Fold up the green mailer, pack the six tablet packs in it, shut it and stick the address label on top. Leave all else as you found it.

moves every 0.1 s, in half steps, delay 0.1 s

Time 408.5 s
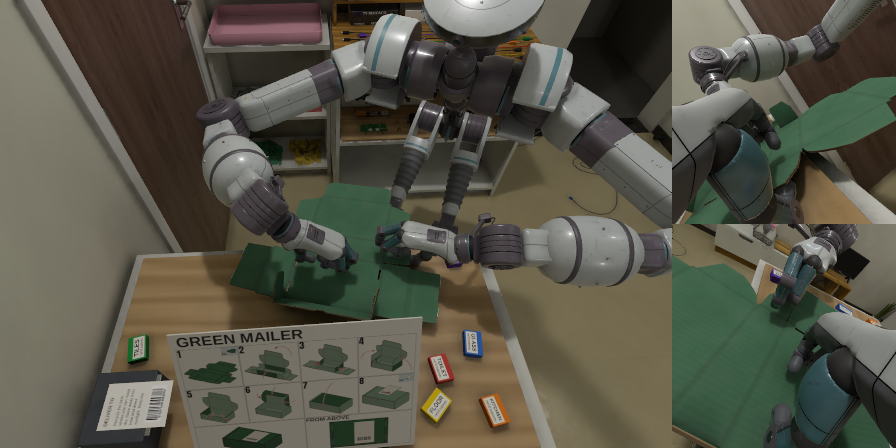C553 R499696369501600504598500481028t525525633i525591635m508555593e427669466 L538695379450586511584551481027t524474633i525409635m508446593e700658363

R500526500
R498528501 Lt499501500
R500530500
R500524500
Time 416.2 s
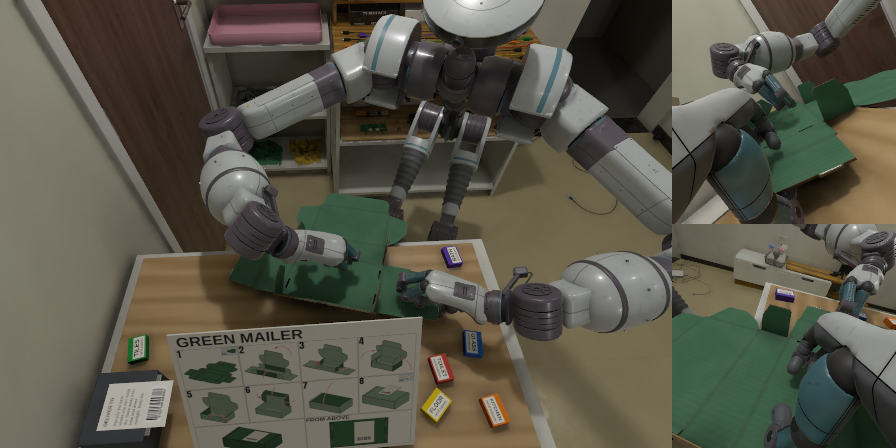C553 R500694369506595529599498486026t525526633i525591635m509555593e432669454 L548695347453587515583550473027t525474634i525409635m508446593e701665365

R494540484 Lt500501500
R499530496
R500526500 L500502500
R500526500 L499496498
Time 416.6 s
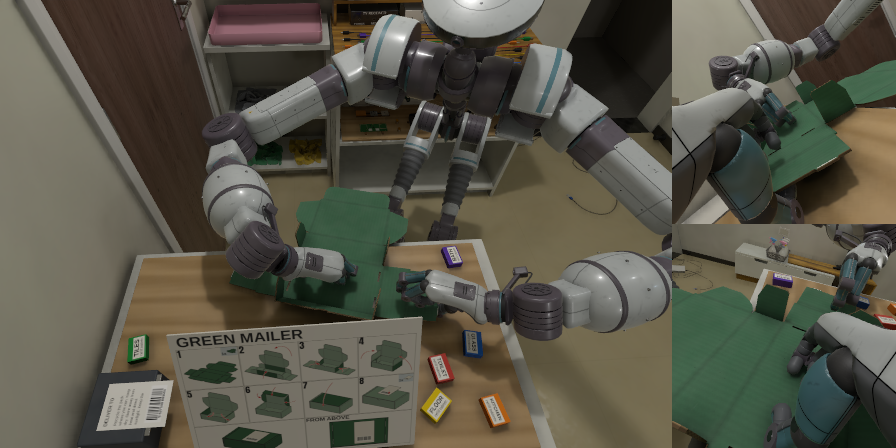C553 R499701367504596529599500486026t525526633i525591635m509555593e434672453 L548695347453587515583550473027t524475634i525409635m508446593e701665365

R500528500500500500500 L497488500
R500528500i500501501 L493474501
R498528501 L486460501
Rt498499502i499501502 L477452501t500500499
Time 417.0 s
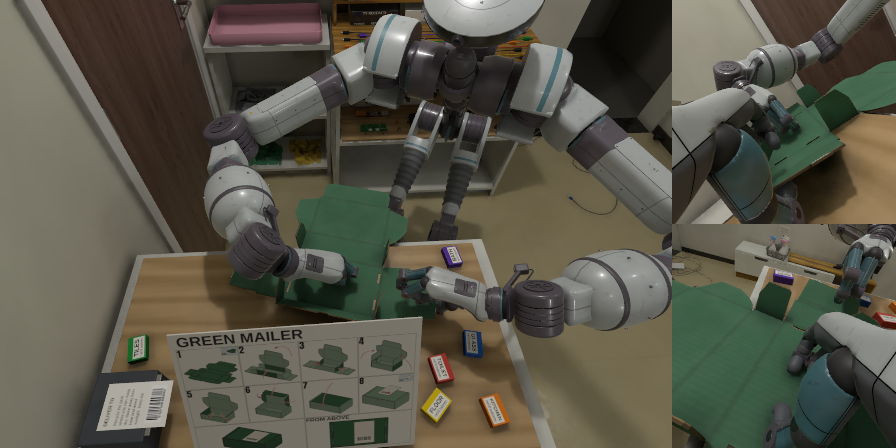C553 R499701367504596528599500486027t525526632i525591634m509555593e434672453 L547690348452586515582550473028t524476634i525409635m508446593e700664364

L468446503e476474481
L461446506t500499499e471474477
L454450507e463474474
Ri499501503 L450460508e460480473
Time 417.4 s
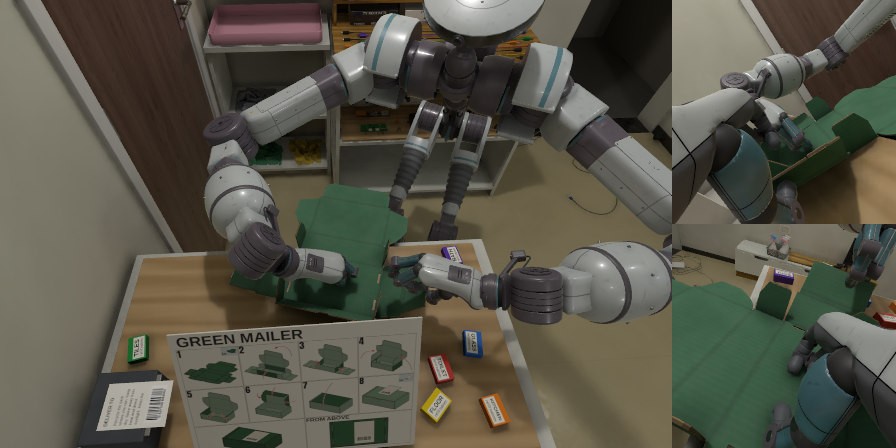C553 R499701367503596528599501486027t525525632i525591634m509555593e434672453 L540679350452587515582550473028t525475633i525409635m508446593e694660360

Rt498499502 L444466507t499499500
Rt497499502i498501503 L470478504499498496500
Rt497499502i498502503 L522492495498498491500
Rt497499503i498502504 L559492493493496485500t498503503i499497504
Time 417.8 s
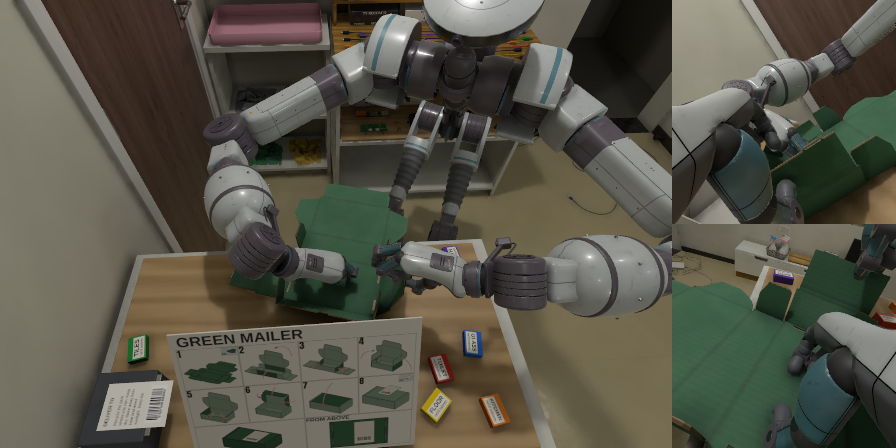C553 R499701367504596528599500486027t525525632i525591634m509555593e434672453 L535675351455588514584547474027t524475633i525409635m508446593e690656357

L561474502489494478500t499508510i498493509
L539462522487494472500t497508511e514424504
L517464543486494467500t500508509i499497505e496420495
L504472559485494466500t498502503e480426488
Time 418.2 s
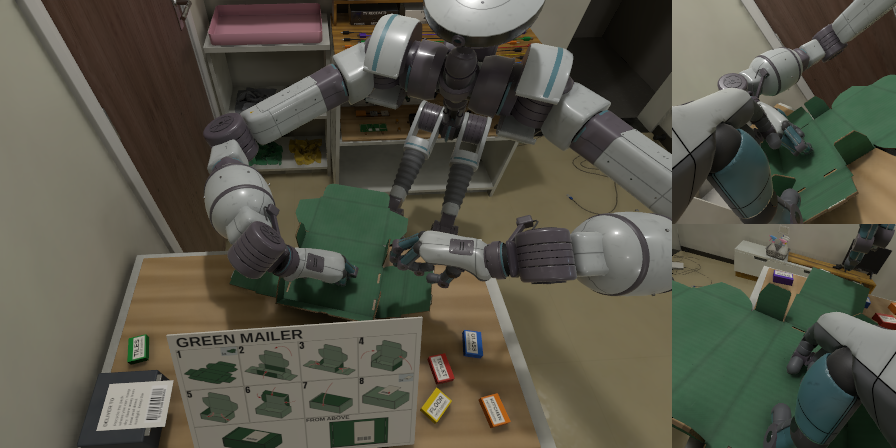C553 R499701367504596528599500486026t525525633i525590635m509555593e434672453 L546669355470595505592530474040t521484645i523402644m508446593e695644359

Rt497499502i499504503 L497478565486494467500t500499499e466430484
Ri498504503 L495482566486494467500e456432482
L493482568486494467500t501498498e448428481
Rt496499502 L495486553488494473500e456442484
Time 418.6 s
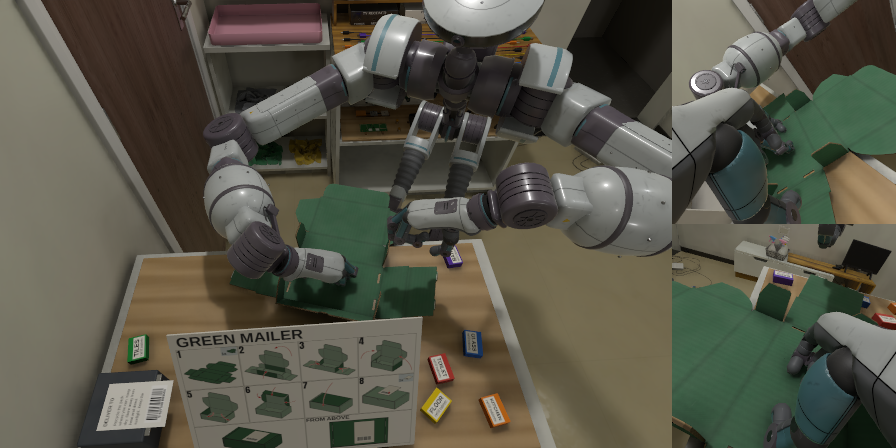C553 R499701367504596528599500486026t525526633i525590635m509555593e434672453 L546665368492599494597507477039t522483644i523402645m508446593e687630355

L496492527
Ri498504503 L497500503499500496500
R500530500
Rt496498502
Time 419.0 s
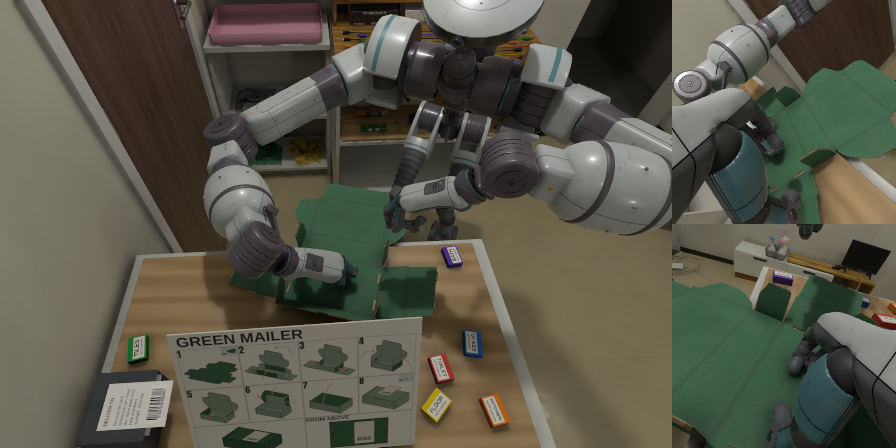C553 R499701367504596528599500486026t524526633i525590635m509555593e433673453 L546664372498600491597500478038t522482643i523402645m508446593e684626354

hold
Ri498505503
hold
L495504494
Rt496498502
hold
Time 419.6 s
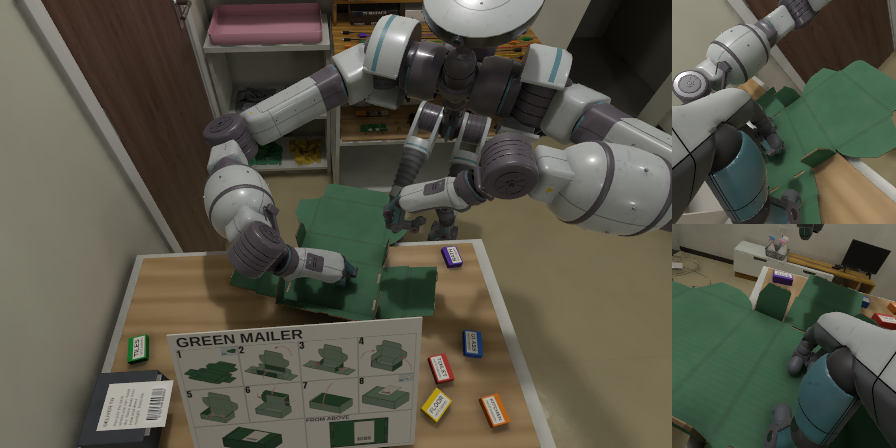C553 R499701367504596528599500486026t524526633i525591635m509555593e433673453 L546664372498600491597500478038t522482643i523402645m508446593e683626354

hold
Rt496497502i498506503
Lt501502502i500497503
Lt502510506i499488507
Lt501520509i499477508
Lt495525507i499476505
Lt498519503i500487502
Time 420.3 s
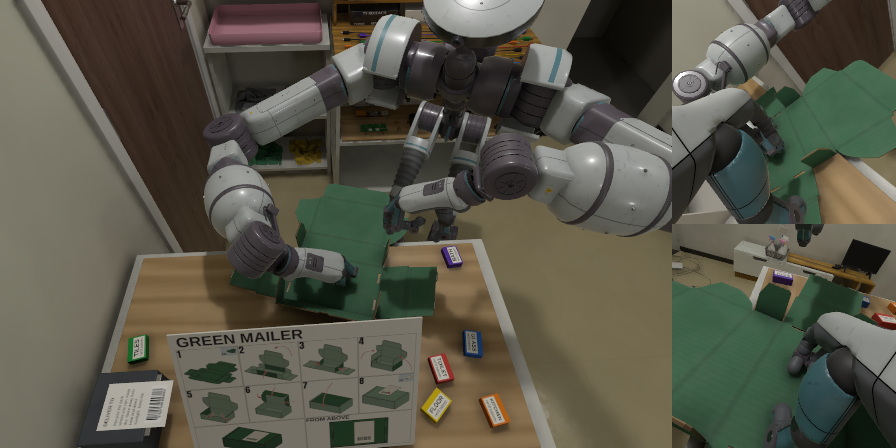C553 R499701367504596528599500486026t524526633i525591635m509555593e434673453 L546664372498600491597500478063t523498652i521382653m508446593e683626354

Lt502511499i500493499
Ri498507503 Lt502504499
hold
Rt496497503
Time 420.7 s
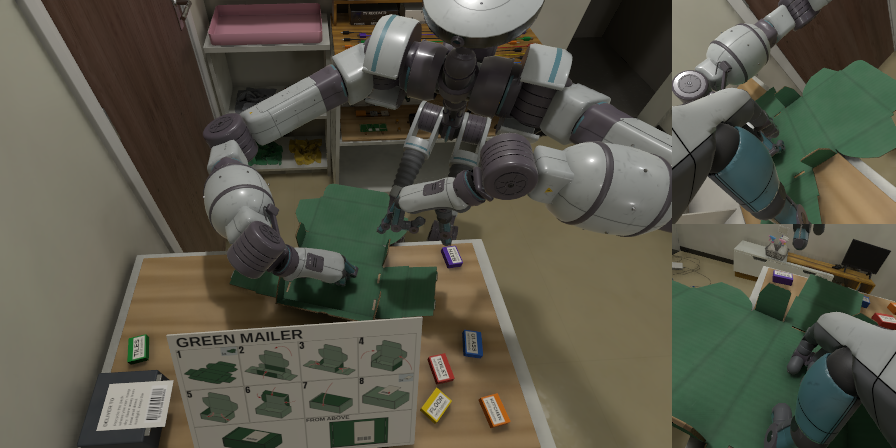C553 R499701367504596528599500486026t524526633i525591635m509555593e434673453 L546664372498600491597500478083t522513652i521373654m508446593e683626354

Lt499497501i500501500
L496506495t499492501i500504501
Rt496496503i498507504 L492510499t499489501i500507501
L488514502t500489500i500506499
L488514505t500490500i500506499
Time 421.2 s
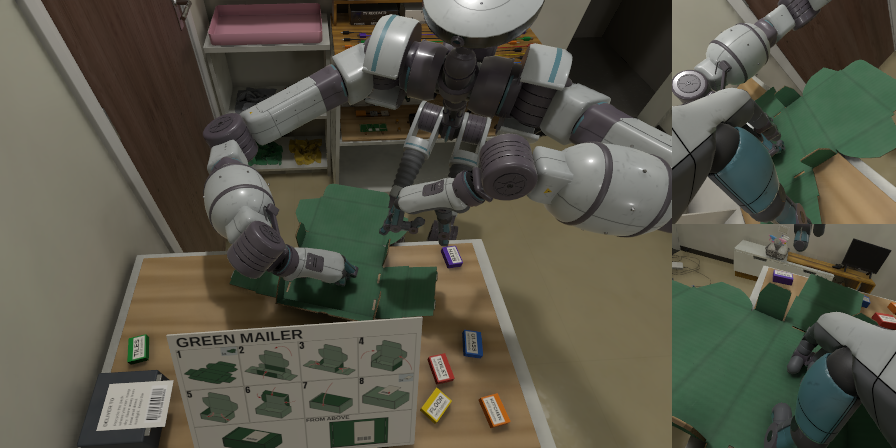C553 R499701367504596528599500486026t524526633i525591635m509555593e434672453 L545665372498600491597500478069t521503653i521383656m508446593e682627353

L490514503t500490500
L488516502t500489500i500505499
L487516503t500489500i500508500
Rt495495502 L487516503t500489500i500510500
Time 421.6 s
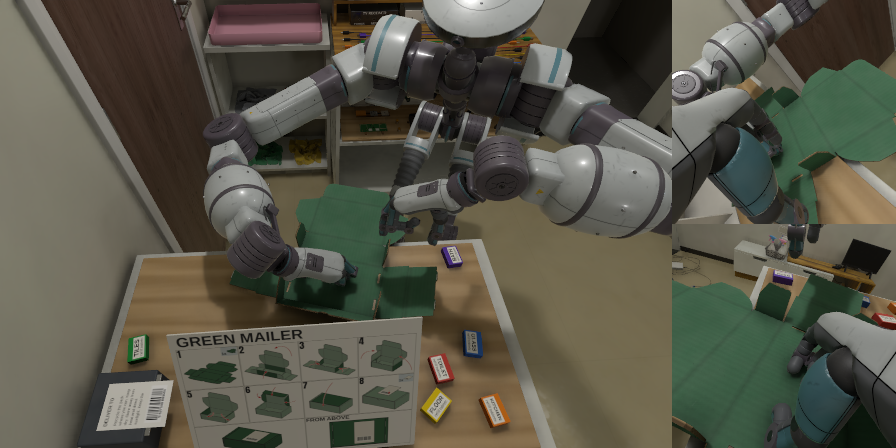C553 R499701367504596528599500486026t524526633i525591635m509555593e434672453 L543667373498600491597500478052t521490653i521390655m508446593e680627353

L490514503t500490500i500511500
L488514502t500491500i500511500
Ri498508504 L488514502t500491500i500510500
L487514503t500491500i501510500
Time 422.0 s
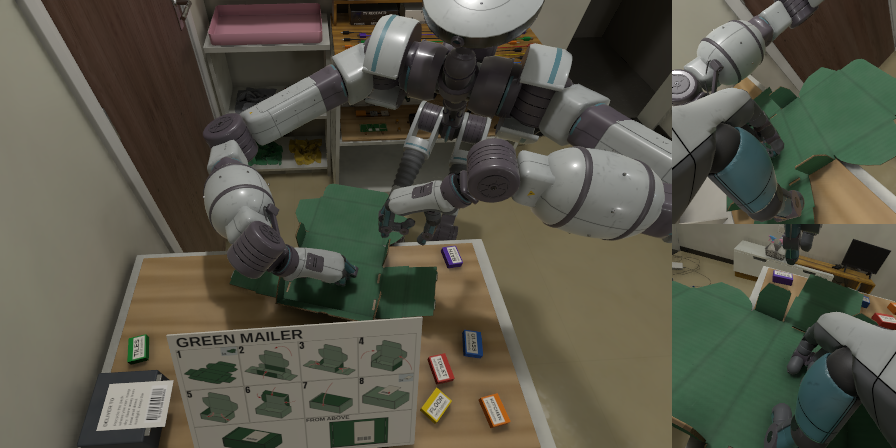C553 R499701367504596528599500486027t524525633i525590635m509555593e434673453 L541669375498600491597500478033t521478653i521404655m508446593e678628352

Ri498509504 L488514505t500491500
L487514503t500498500i501506500e492498496
L488514502t500497500i500505500e493494498
L488514502t500497499i500505499m500500499e490496498
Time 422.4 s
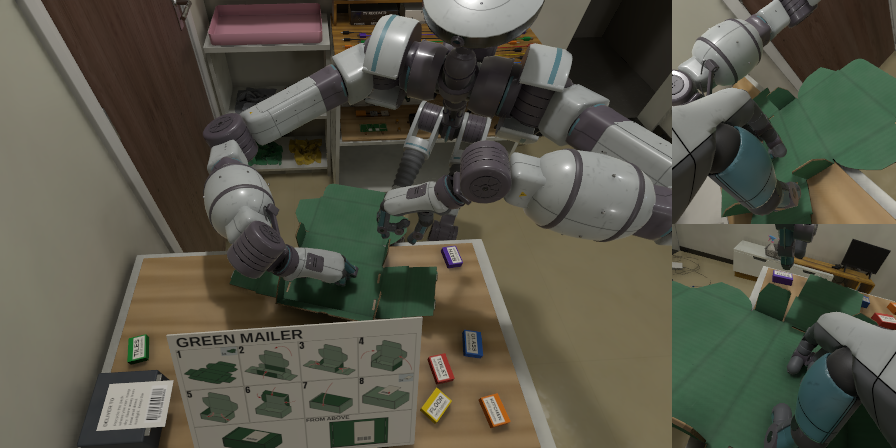C553 R499701367504596528599500485027t524525633i525590635m509555593e434672453 L539672376498600491597500478021t521470653i523413655m509446593e676628351

L490516503t501487497i502513497m500500497e492502496
Ri498509504 L488514502t500501500i500501500m500500501e491508495
L488514502t500496499i500504499m500500499e489504496
Ri498510504 L487512503t500505501i499494501m500500502
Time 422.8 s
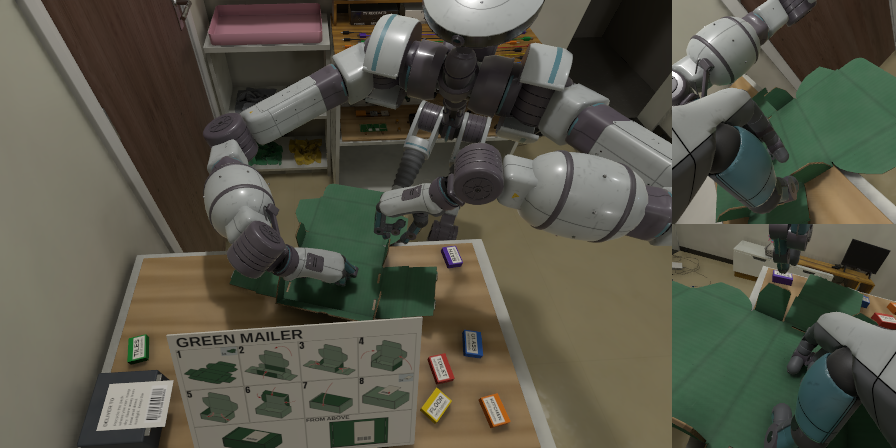C553 R499701367504596528599500485027t524525633i525590635m509555593e434672453 L537674377498600491597500478012t522465652i523420654m509446592e674629350

L488514505t500503501
L490516503i499496501
Rt496495502 L488516502
L488514502
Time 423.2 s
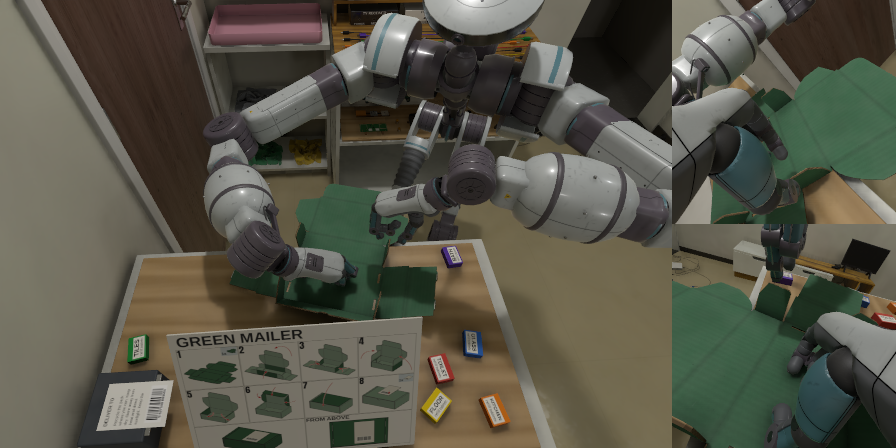C553 R499701367504596528599500485027t524526633i525591635m509555593e434672453 L536676379498600491597500478017t521468653i523416654m509446593e672629349

L490512500
hold
Ri497510504 L497504497
Rt496495501
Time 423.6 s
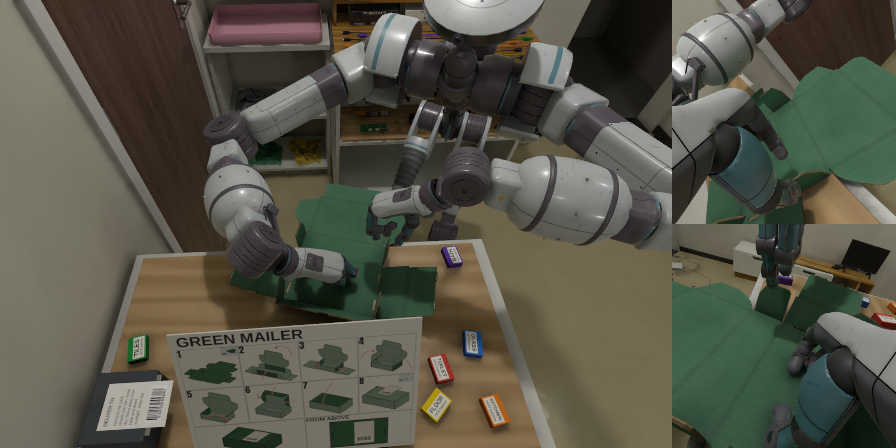C553 R499701367504596528599500485027t524525633i525591635m509555593e434672453 L534678379498600491597500478017t521468653i523416655m509446593e671630349

Ri497511504
L497506497t500499500i500501500
Rt497496500 L497518497
L499532496t500498500
L499540496t500496500i500502500m500500499
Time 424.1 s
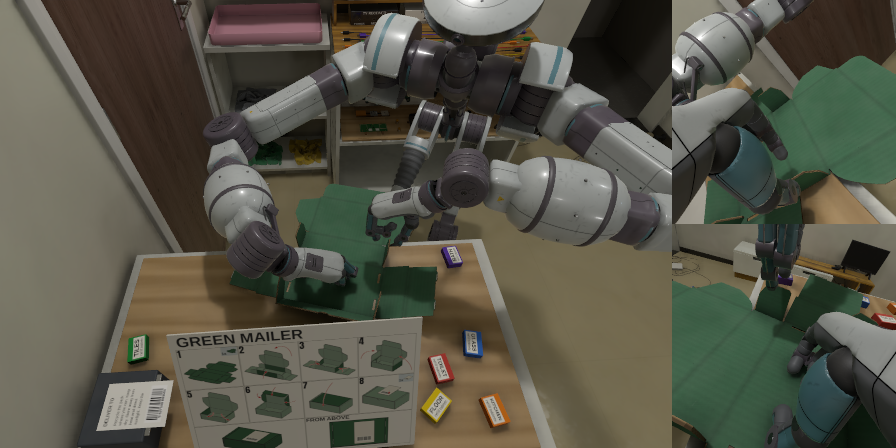C553 R499701367505596528599499486028t523524632i525591635m509555593e434672453 L534680379498600491597500478016t522467653i523417655m509446593e671631349

Rt498496500 L499542496t500492499i501506499m500500497
L499542496t500499500i500499500m500499500
Rt499495500 L499538496t500495499i500505499m500500499e504512499
Ri497512505 L499524496t500503501i500499501m500500502
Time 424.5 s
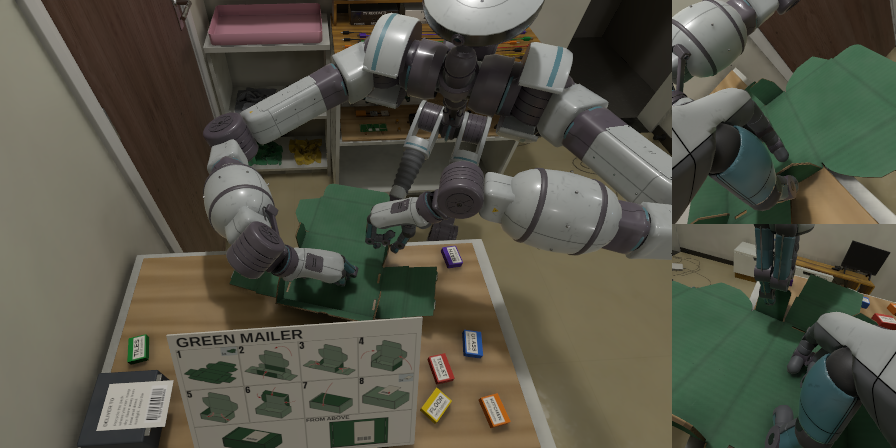C553 R499701367505596528599499486028t523524631i525591634m509555593e434672453 L535688379498600491597500478010t522463653i523419654m509445592e671635348

Rt498495501 L497510497t500503500
Rt499495501 L497502497t500502500
Rt501494501 Lt500496500i500503500
Rt502494501 Li500506500
Rt503493501 Lt500496500
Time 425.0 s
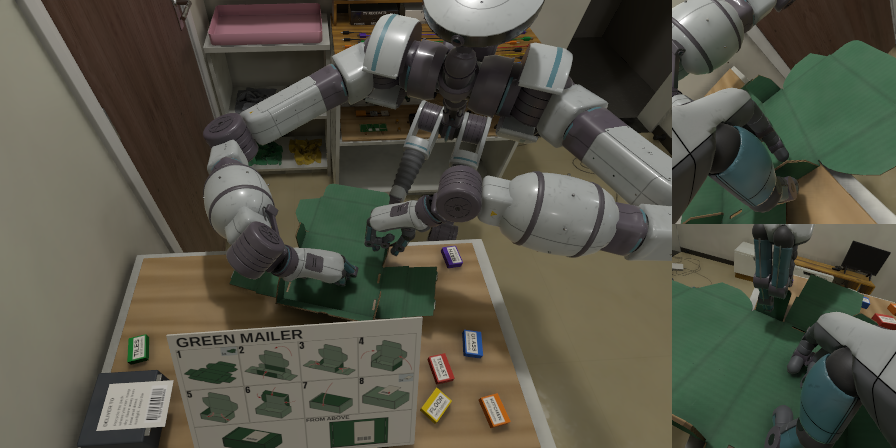C553 R499701367505596528599499486029t523523632i525591635m509555593e434672453 L535689379498600491597500478009t522462653i523421655m509446593e671635348

Rt503493500 Lt500496500i501506500
Rt503493501 Lt500496500i501506500
Rt503494500 Lt500496500i501506500
Rt503494500 Lt500496500i501506500
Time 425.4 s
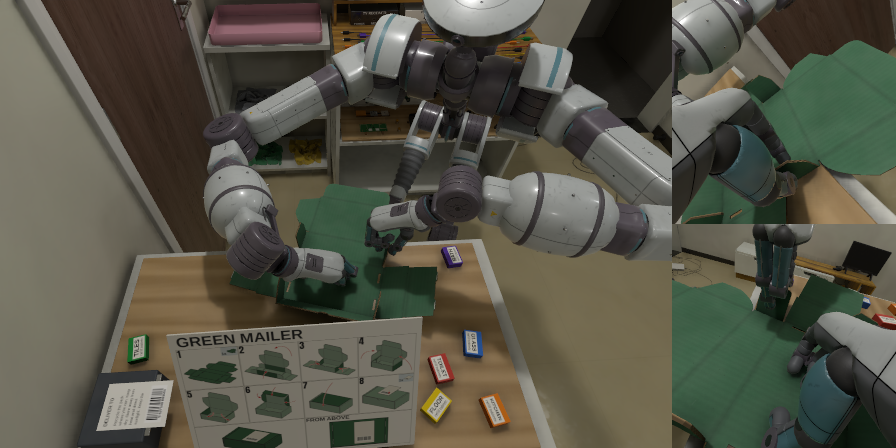C553 R499701367505596528599499486032t526520632i525591635m509555593e434672453 L535689379498600491597500478000t522457653i524428655m509446593e671635348

Rt503494500 Lt500496500i501506500
Ri497513505 Lt499495500
Rt501495500 Lt499498500
L498500494t501489496i502513495m500500498
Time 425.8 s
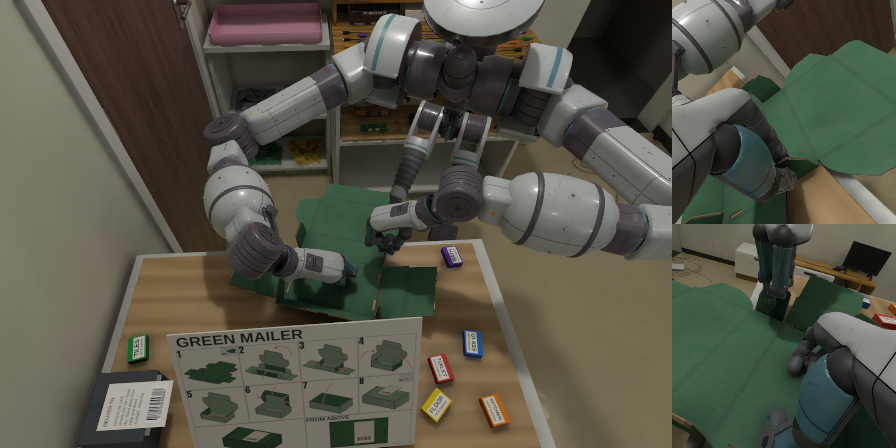C553 R499701367505596528599499486034t528518633i525591635m509555593e434672453 L535689379498600491597500478000t521454654i525433656m509446593e671635348

L497496490504500499500t503479491i504524490m500501496
Rt500495500 L494492484t504471487i506530485
L495490481506500498500m500500496
Rt501496500 L495490475506500498500i506529486m500500496
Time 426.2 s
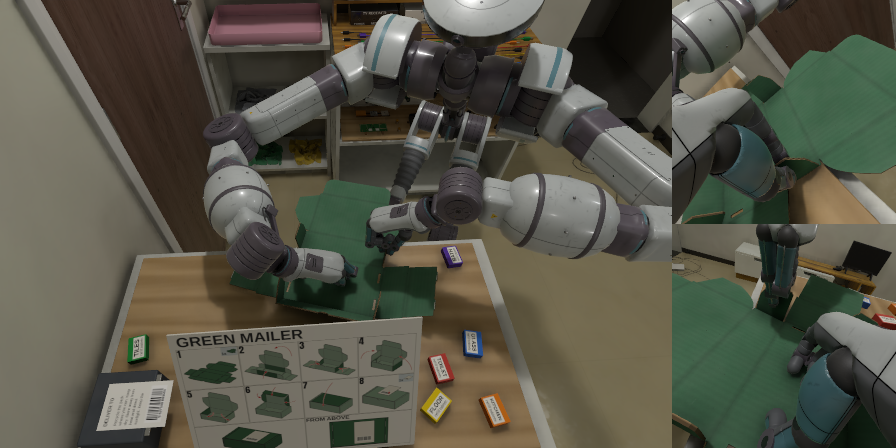C553 R499701367504596528599499486035t529518633i525591635m509555593e434672453 L534688378498600493597500478000t522452653i525436655m509446589e671635348

Rt500495500 L493492469507500499500t503471488m500500496
L492494465507500499500m500500496
L491500461509500498500
Rt500497499i497512505 L490506459509500498500m500500496
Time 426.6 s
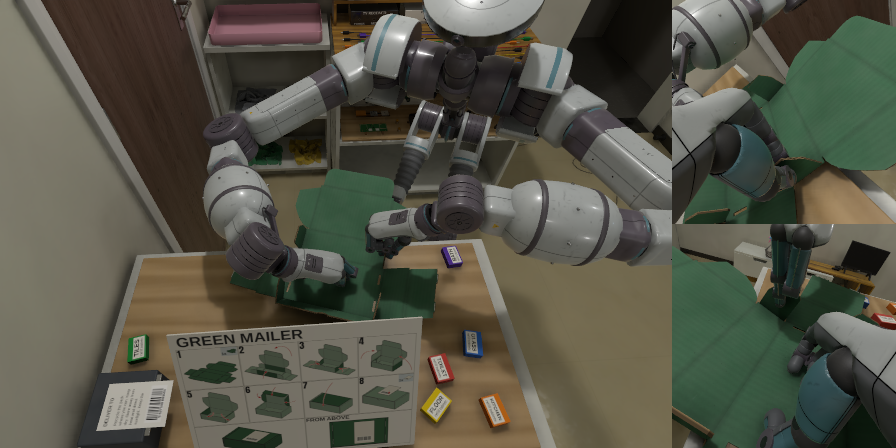C553 R499701366505596528599499486037t529516633i524593635m509555593e434672453 L533687374499600499597500478000t522452653i525436655m509446584e671637348

Rt500496500 L488510458509500498500e490504498
Rt500497499 L490516456507500496500m500499497e492506496
Rt500496500i498510505 L492520455507500496500
Rt500498499i498509505 L491524458507500496500
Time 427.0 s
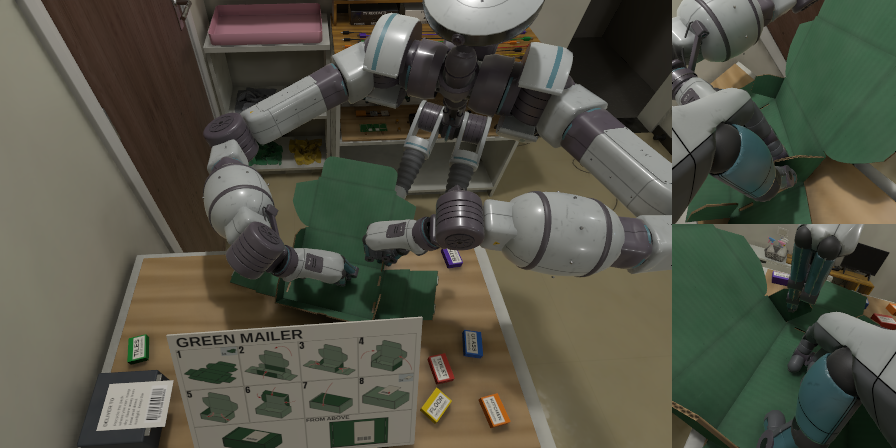C553 R499701366505596528599499485038t529515633i524593635m509555593e434673453 L532687368501600506597500477000t523453653i525436655m509445580e669638347

Rt500496500 L491528461507500499500m500499498
Rt500498499i498508505 L492532465506500498500
Rt500496500 L495534468507500496500
Rt500498499i498508505 L495530475506500498500
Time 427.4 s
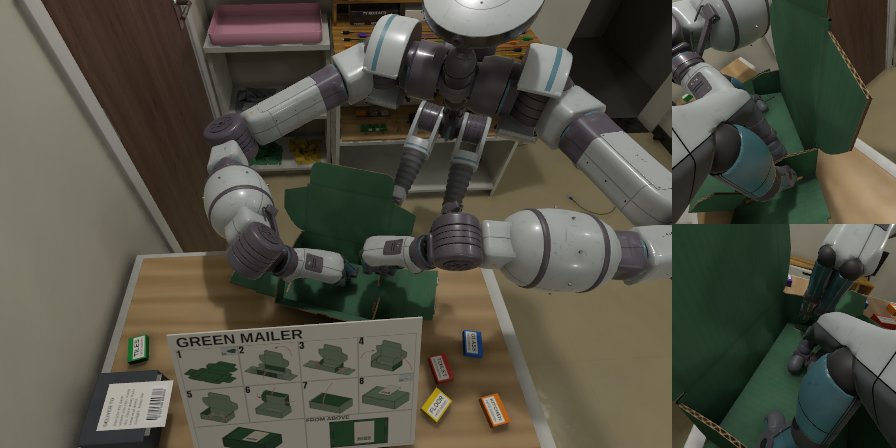C553 R499701366505596528599499486038t529515633i524593635m509555593e434673453 L530690362502599511597500477000t523453653i525436655m509444578e667642347

Rt500497500 L497522484
Rt500498499i498507505
Rt500497500
Rt500498499
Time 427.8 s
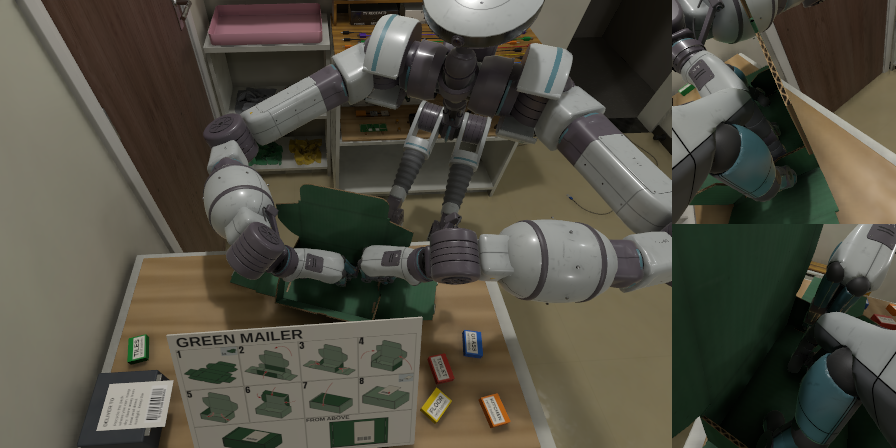C553 R499701366505596528599499486038t530515633i524592636m509555593e434673453 L530692360502599514597501478000t523453653i525436655m509444578e666643347

R497522503t499497500i498507505
R490482498t500498500e499482493
R484440493t500497500i498506504e499462486
R477406488501500502500t497507500i499502501e498450481
R473402489503506497500t496510500i501494496e497454487
